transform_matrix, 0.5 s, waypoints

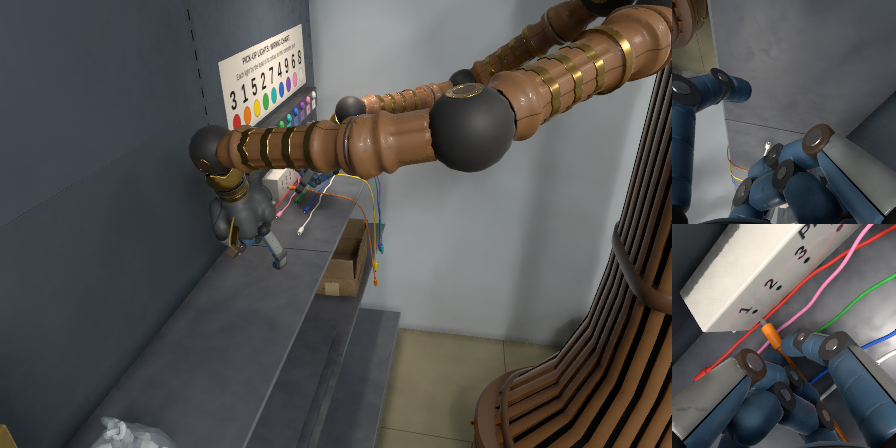R 861 -95 1028, 57 1 -82, -82 -2 -57, 0, tips 0 28 137, 10 0 178, 0 -24 92, -11 0 179. L 796 375 1105, 0 -40 -92, 53 78 -34, 0, tips 0 -29 136, 55 0 179, 0 22 87, -55 0 179. Base. Camera 399 1190 1641, 24 -84 -48, -97 -24 -5
right matrix: 0.023 -0.825 0.565 0.861 -1.000 -0.024 0.006 -0.095 0.008 -0.565 -0.825 1.028; gripper: 0.000; thumb: 0.000 0.028 0.137; index: 0.010 0.000 0.178; middle: 0.000 -0.024 0.092; ring: -0.011 0.000 0.179
left matrix: -0.850 0.527 0.001 0.796 0.483 0.779 -0.398 0.375 -0.211 -0.338 -0.917 1.105; gripper: 0.000; thumb: 0.000 -0.029 0.136; index: 0.055 0.000 0.179; middle: 0.000 0.022 0.087; ring: -0.055 0.000 0.179
base: 0.000 0.000 0.000

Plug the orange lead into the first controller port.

right matrix: 0.032 -0.826 0.563 0.870 -0.999 -0.037 0.003 -0.095 0.018 -0.563 -0.826 1.028; thumb: 0.000 0.035 0.124; index: -0.004 0.001 0.169; middle: 0.000 -0.023 0.104; ring: 0.004 -0.002 0.170
left thumb: 0.000 -0.033 0.128; index: 0.054 0.000 0.179; middle: 0.000 0.022 0.091; ring: -0.054 0.000 0.178
